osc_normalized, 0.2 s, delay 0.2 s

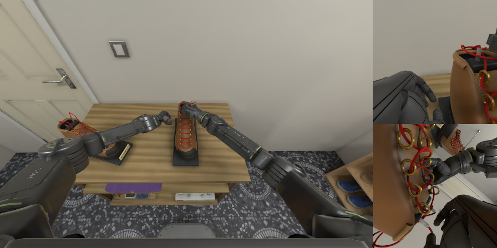R 675 -11 223, 99 12 -8, -12 99 0, 7, tips 15 25 91, 15 53 92, 6 37 62, -8 34 55, -18 33 50. L 655 88 121, 20 -58 -79, -97 -23 -8, 6, tips 14 -26 90, 15 -53 92, 5 -37 62, -8 -34 56, -18 -33 50. Base. Head 0 50. Camera 132 1 718, 64 0 -77, 0 -100 0

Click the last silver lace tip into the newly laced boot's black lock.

[0.002, 0.006, -0.017, 0.000, 0.001, -0.007, 0.98, 0.000, 0.025, 0.000, 0.007, -0.036, 0.000, 0.000, 0.000, 0.000, 0.000, 0.000, 0.000, 0.000, 0.000, 0.000, 0.000, 0.000, 0.000, 0.000, 0.000, 0.000, 0.85, 0.000, 0.000, 0.000, 0.000, 0.000, 0.000, 0.000, 0.000, 0.000, 0.000, 0.000, 0.000, 0.000, 0.000, 0.000, 0.000, 0.000, 0.000, 0.000, 0.000]
